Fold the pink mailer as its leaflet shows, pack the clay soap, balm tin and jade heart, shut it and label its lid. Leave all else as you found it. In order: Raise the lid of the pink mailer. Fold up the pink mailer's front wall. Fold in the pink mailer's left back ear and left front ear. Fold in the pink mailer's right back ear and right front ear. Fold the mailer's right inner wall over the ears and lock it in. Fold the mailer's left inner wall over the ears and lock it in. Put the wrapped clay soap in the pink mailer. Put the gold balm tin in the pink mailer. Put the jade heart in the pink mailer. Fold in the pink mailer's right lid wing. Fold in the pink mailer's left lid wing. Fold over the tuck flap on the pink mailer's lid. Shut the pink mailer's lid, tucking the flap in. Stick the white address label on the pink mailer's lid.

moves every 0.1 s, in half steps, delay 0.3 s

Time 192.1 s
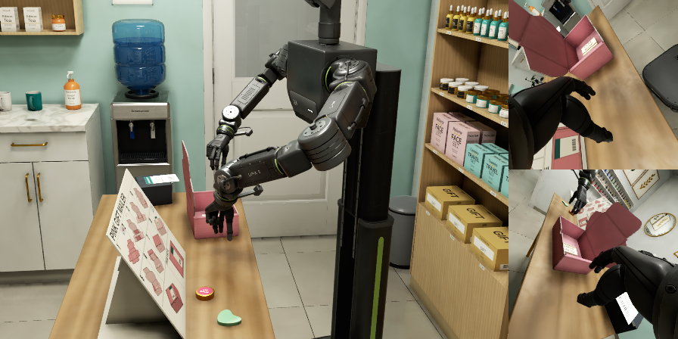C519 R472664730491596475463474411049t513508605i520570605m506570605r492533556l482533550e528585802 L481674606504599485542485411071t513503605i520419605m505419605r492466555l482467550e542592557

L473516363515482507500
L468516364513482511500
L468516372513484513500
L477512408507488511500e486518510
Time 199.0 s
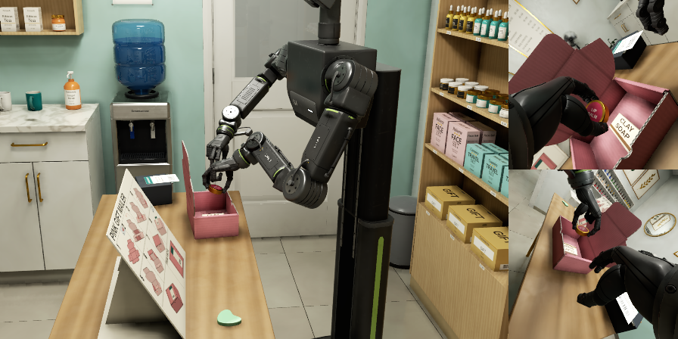C519 R472664730491596475463474411049t513508605i520570605m506570605r492533556l482533550e527585802 L470666687473596495596526491040t513489605i520438605m506435605r492465548l482466543e535640620

L485596495509502467500e446470493
L494570494505502478500e458474493
L498544493502502486500e472482495
L501532496e480486498
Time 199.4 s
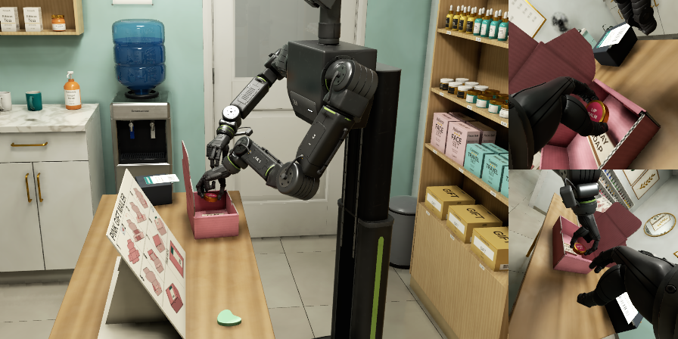C519 R472664730491596475463474411049t513508605i520570605m506570605r492533556l482533550e527585802 L466681693491600498599509495040t513489605i520438605m506435605r492465548l482466543e529637624

L501522496502500494500e487492500
Le492494499
hold
hold
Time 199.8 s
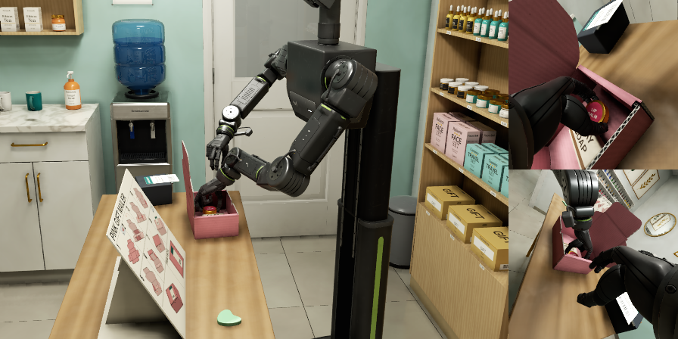C519 R472664730491596475463474411049t513508605i520570605m506570605r492533556l482533550e528585802 L466689692499600499600501495040t513489605i520438605m506435605r492465548l482466543e525635624

hold
hold
hold
hold
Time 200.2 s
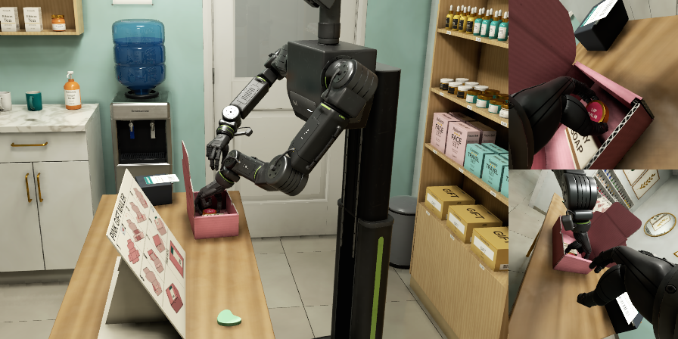C519 R472664730491596475463474411049t513508605i520570605m506570605r492533556l482533550e527585802 L465690692500600500600500495040t513489605i520438605m506435605r492465548l482466543e524634624

L503498497
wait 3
Lt500486498i499507499m500507499r500499500l500499500
Lt500497500i500502500m500502500r500499500l500499500
Lt500501500i500499500m500499500r500501500l500501500
Lt500501500i500499500m500499500r500501500l500501500
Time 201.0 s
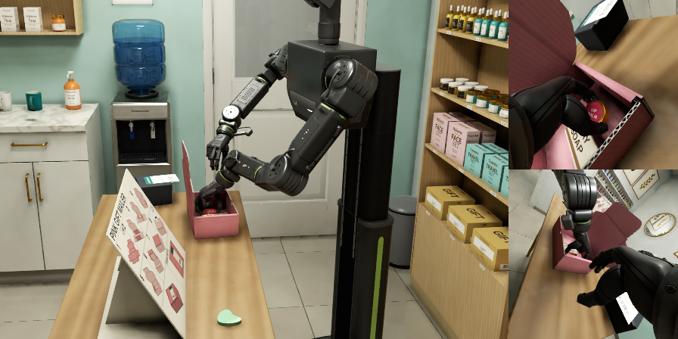C519 R472664730491596475463474411049t513508605i520570605m506570605r492533556l482533550e527585802 L465690692500600500600500495040t513489604i520438605m506435605r492465548l482465543e525634623

Lt500501500i500498500m500498500
Lt500502500i500497500m500498500
Lt500506500i500491500m500493500r500500501l501500501
Lt500505500i500491500l501502502
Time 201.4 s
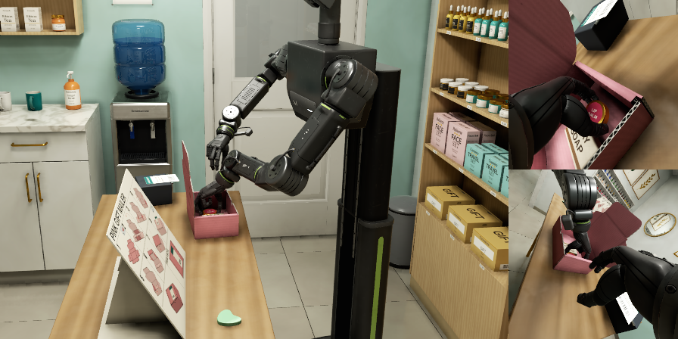C519 R472664730491596475463474411049t513508605i520570605m506570605r492533556l482533550e527585802 L465690692500600500600500495044t513491605i520436605m506433606r492466548l481466543e525634623

Lt500502500r500500505l501501504
hold
Lr500500503
Lr500500502l500500501
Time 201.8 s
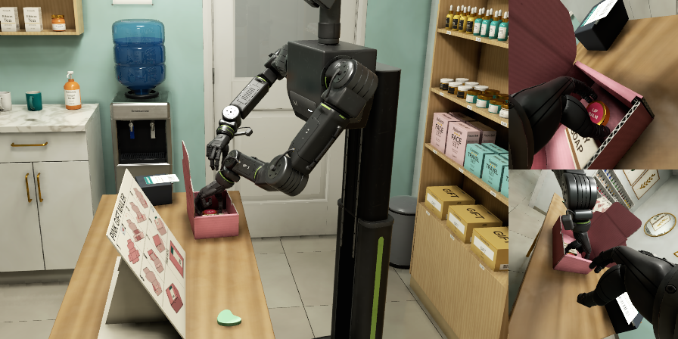C519 R472664730491596475463474411049t513508605i520570605m506570605r492533556l482533550e527585802 L465690692500600500600500495056t512496605i520427605m506427606r492466549l482468545e525634623

L503496499r500500502l500500501
L503490499l500500501
L503484499499500502500r500500502l500500502
L503476499499500504500
L504474499498500508500
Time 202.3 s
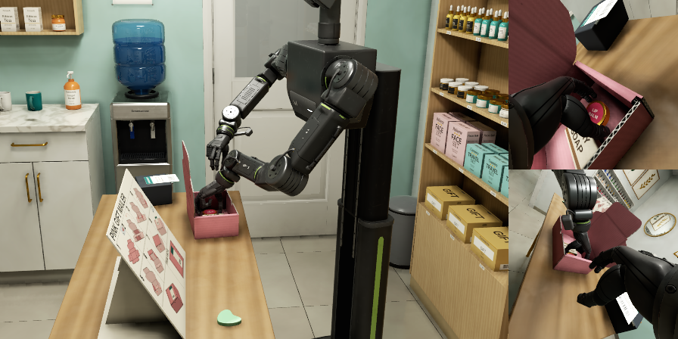C519 R472664730491596475463474411049t513508605i520570605m506570605r492533556l482533550e527585802 L466690692500600500600500495056t512495605i520427605m506426606r492466554l482467548e525634623

L504478499
hold
hold
hold
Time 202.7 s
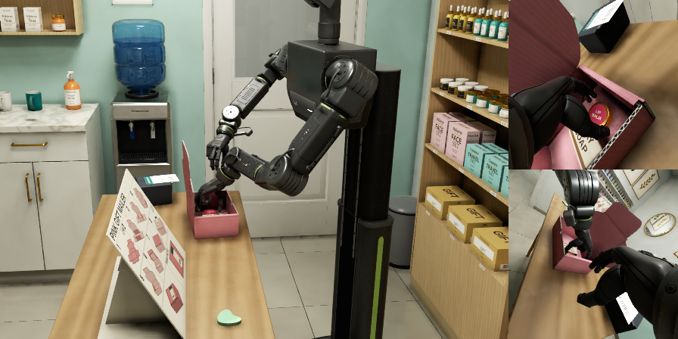C519 R472664730491596475463474411049t513508605i520570605m506570605r492533556l482533550e527585802 L466686691497600499600503495056t512495605i520427605m506426606r492466555l482467550e524634622

L506460500498500514500t500501500i500498500m500498500
L513420500496500526500t500507500i500493500m500493500
L525394502494500538500e541526496
L535394495493498540500e591552519
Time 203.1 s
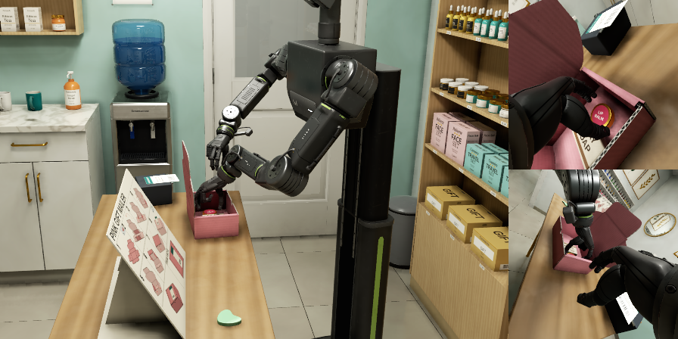C519 R472664730491596475463474411049t513508605i520570605m506570605r492533556l482533550e527585802 L466686692496600499600503495056t512495605i520427605m506426606r492466555l482467550e525634622

L538416462494494532500e625564515
L535442417496488520500e634556495
L531470378498482508500e632542475
L527486357499480502500e628530470
